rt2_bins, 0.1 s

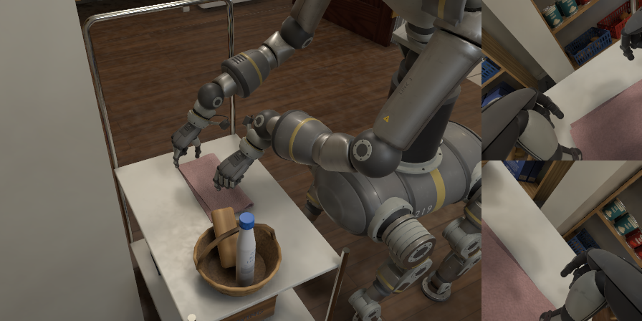R 559 -302 512, -2 -5 -100, 98 18 -3, 37, tips 13 5 105, 13 74 105, 5 37 62, -9 34 56, -18 32 50. L 513 -124 548, -2 -12 -99, -100 -8 3, 31, tips 13 -9 104, 13 -69 105, 5 -36 62, -9 -34 55, -18 -32 50. Camera 902 669 1366, -36 -68 -64, -89 46 2

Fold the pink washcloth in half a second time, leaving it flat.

0 123 136 127 130 128 143 96 128 127 128 128 130 128 128 128 128 128 128 128 128 128 128 114 134 136 130 128 121 158 128 128 128 128 128 128 128 128 128 128 128 128 128 128 128
